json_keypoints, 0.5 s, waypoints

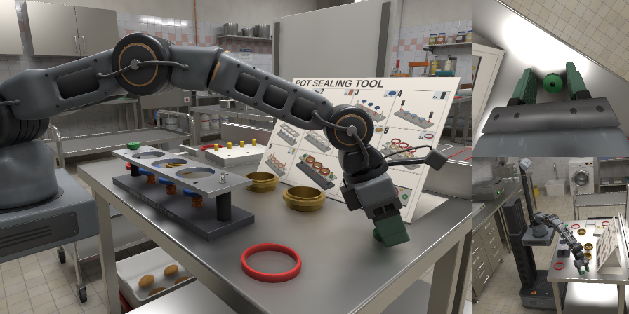R 530 -527 22, 27 -33 -90, -76 -64 0, 49. Base. Camera 24 -754 273, 60 76 -24, 78 -62 -1
{"arm": {"points": [497.2, -487.4, 130.1, 556.5, -505.0, 21.6, 503.7, -549.4, 21.9]}, "base": [0.0, 0.0, 0.000]}

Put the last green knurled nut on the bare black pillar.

{"arm": {"points": [497.1, -487.7, 129.9, 545.8, -513.8, 21.4, 513.6, -540.7, 21.5]}, "base": [0.0, 0.0, 0.001]}
